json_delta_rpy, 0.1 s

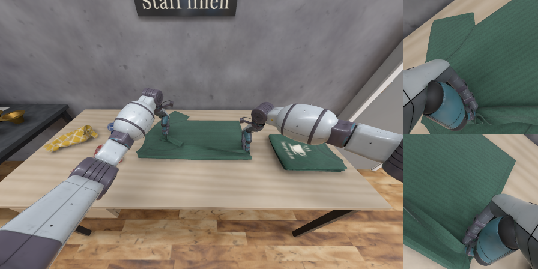R 732 -268 840, -48 1 -88, 88 0 -48, 0, tips 21 53 151, 31 66 154, 6 67 153. L 847 238 863, -49 0 -87, -87 0 49, 0, tips 20 -56 150, 29 -68 154, 6 -67 153. Base. Head 0 43. Camera 198 0 1451, 73 0 -68, 0 -100 0

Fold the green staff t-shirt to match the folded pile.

{"right": {"position": {"x": 0.9, "y": 0.0, "z": -2.5}, "rotation": {"roll": 0.1, "pitch": 0.5, "yaw": 0.0}}, "left": {"position": {"x": 2.5, "y": -0.3, "z": -8.2}, "rotation": {"roll": 0.0, "pitch": 0.4, "yaw": 0.0}}}
